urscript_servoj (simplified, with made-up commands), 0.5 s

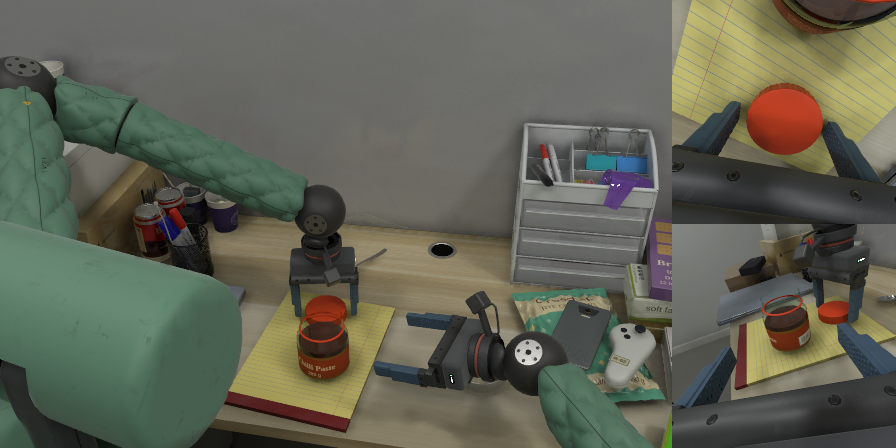R joints 67 20 -78 108 130 -42 119, 544 272 860, -49 85 -21, 87 50 0, 110. L joints -18 111 1 127 95 -64 97, 543 495 777, 0 0 -100, -84 54 0, 90. Torso joints 488. Camera 58 -384 1616, 42 72 -55, 85 -53 -5
right: servoj([1.1661, 0.3552, -1.3689, 1.8868, 2.2701, -0.7247, 2.0708])
right: rq_move(0)
left: servoj([-0.3135, 1.9293, 0.0130, 2.2201, 1.6604, -1.1141, 1.6856])
left: rq_move(45)
set_torso([0.488])

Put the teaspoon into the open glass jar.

right: servoj([1.1657, 0.3549, -1.3687, 1.8858, 2.2705, -0.7253, 2.0703])
left: servoj([-0.3833, 1.9671, 0.1619, 2.0422, 1.8546, -1.2127, 1.2762])
left: rq_move(138)
